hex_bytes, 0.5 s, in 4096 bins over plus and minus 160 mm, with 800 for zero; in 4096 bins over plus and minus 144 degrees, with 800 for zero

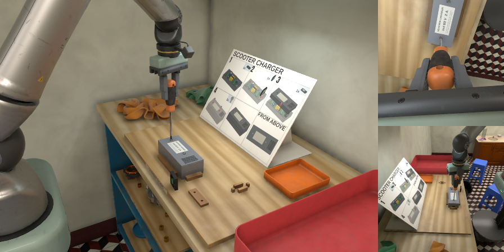R -56 363 931, 0 100 0, -71 0 -71, 32. Camera 1391, 0 45 89, 100 -1 0

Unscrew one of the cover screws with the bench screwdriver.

80580280B7FB8034ABCD2
